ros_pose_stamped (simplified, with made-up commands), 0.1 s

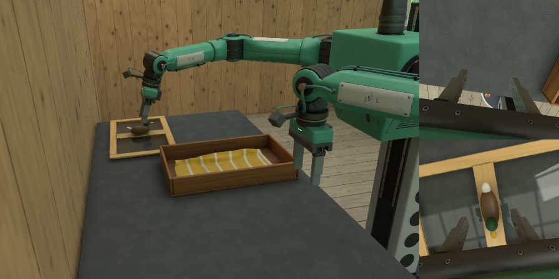R 782 -362 83, 29 0 -96, -2 -100 0, 70. L 465 289 133, 0 0 -100, -1 -100 0, 70. Base. Camera 861 939 522, -23 -89 -39, -97 26 -2
right_pose: {position: {x: 0.7824, y: -0.3617, z: 0.0834}, orientation: {x: -0.989, y: 0.008, z: -0.149, w: 0.001}}
right_gripper: {position: 0.0696}
left_pose: {position: {x: 0.4654, y: 0.2889, z: 0.1328}, orientation: {x: 1.000, y: -0.005, z: -0.002, w: 0.000}}
left_gripper: {position: 0.0703}
base: {forward: 0.0000, left: 0.0000, turn_left: 0.000}

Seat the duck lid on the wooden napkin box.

right_pose: {position: {x: 0.7921, y: -0.3626, z: 0.0541}, orientation: {x: -0.989, y: 0.008, z: -0.149, w: 0.000}}
left_pose: {position: {x: 0.4655, y: 0.2890, z: 0.1327}, orientation: {x: 1.000, y: -0.005, z: -0.003, w: 0.000}}
base: {forward: 0.0000, left: -0.0002, turn_left: 0.000}
